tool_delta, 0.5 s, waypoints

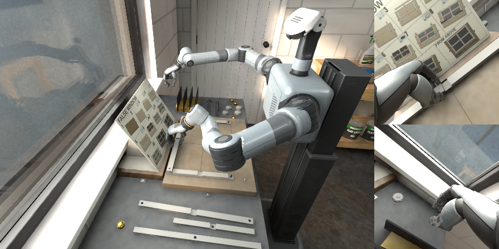R -114 589 1319, 0 100 -1, -99 0 13, 19, tips 17 29 124, 25 64 125, 6 64 124, -13 40 67. L -63 690 846, -2 100 3, 98 3 -20, 18, tips 16 -27 124, 25 -62 125, 6 -61 124, -14 -60 121. Base. Camera 718, -1 57 82, 100 1 0

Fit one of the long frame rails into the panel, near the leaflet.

R500500500500500500499t500500500i500499499m500500500r500500500 L500499509500500500485t502468488i499517494m500507497r500505498 B500500500
